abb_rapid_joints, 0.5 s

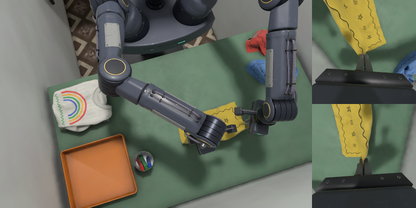R joints 1 72 56 52 -69 90 -47, 612 -31 137, -1 0 -100, 100 1 -1, 2. L joints -6 52 -1 62 -21 69 -106, 610 175 136, -1 0 -100, -87 49 1, 2. Torso joints 495. Base. Camera 653 -196 984, -24 7 -97, 29 96 0
T_ROB_R: MoveAbsJ [1.4,72.0,56.3,52.5,-69.3,90.2,-47.3], vmax, fine, tool0;
T_ROB_R: g_MoveTo 1.8;
T_ROB_L: MoveAbsJ [-6.5,51.9,-0.6,62.3,-21.0,69.5,-105.5], vmax, fine, tool0;
T_ROB_L: g_MoveTo 2.0;
Set_torso [495.2];
Set_base [0.0,0.0,0.0];

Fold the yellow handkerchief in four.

T_ROB_R: MoveAbsJ [1.6,71.9,56.2,52.9,-69.6,89.8,-47.1], vmax, fine, tool0;
T_ROB_R: g_MoveTo 2.9;
T_ROB_L: MoveAbsJ [-6.4,52.2,-0.6,62.0,-21.0,69.5,-105.5], vmax, fine, tool0;
T_ROB_L: g_MoveTo 3.0;
